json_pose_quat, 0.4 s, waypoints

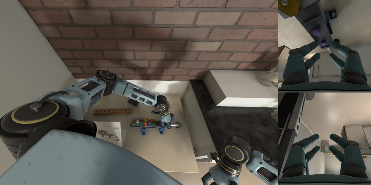R 191 -268 1063, -61 -20 -76, 31 -95 0, 26, tips 18 -21 131, 19 21 131, -19 20 131, -19 -21 131. L 423 -18 958, 5 -42 -91, 99 10 0, 29, tips 19 22 131, 19 -24 131, -19 -20 131, -19 20 131. Base. Camera 118 36 1616, 52 31 -80, 50 -86 0
{"right": {"position": [0.191, -0.268, 1.063], "rotation": [0.054, 0.928, 0.145, -0.340], "gripper": 0.026, "thumb": [0.018, -0.021, 0.131], "index": [0.019, 0.021, 0.131], "middle": [-0.019, 0.020, 0.131], "ring": [-0.019, -0.021, 0.131]}, "left": {"position": [0.423, -0.018, 0.958], "rotation": [0.163, 0.654, 0.725, -0.145], "gripper": 0.029, "thumb": [0.019, 0.022, 0.131], "index": [0.019, -0.024, 0.131], "middle": [-0.019, -0.020, 0.131], "ring": [-0.019, 0.020, 0.131]}, "base": [0.000, 0.000, 0.000]}

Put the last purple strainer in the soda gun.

{"right": {"index": [0.019, 0.022, 0.131]}, "left": {"position": [0.424, -0.019, 0.968], "gripper": 0.022, "thumb": [0.019, 0.021, 0.130], "index": [0.019, -0.018, 0.131]}}
